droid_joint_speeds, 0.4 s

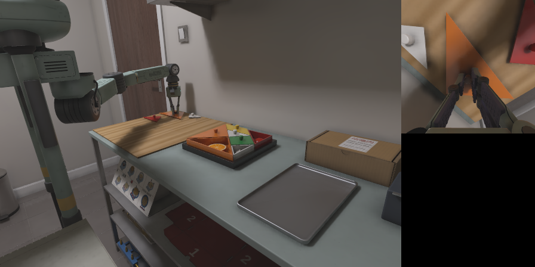R joints -54 95 89 54 86 94 130, 824 303 36, 0 0 -100, -76 65 0, 14. Torso joints 620. Base. Camera 29 -857 369, 61 72 -33, 75 -66 -6

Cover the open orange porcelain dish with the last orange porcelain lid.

[0.01, 0.05, -0.02, -0.02, -0.03, 0.05, 0.01, 1.00, 0.000, 0.000, 0.000, 0.000]
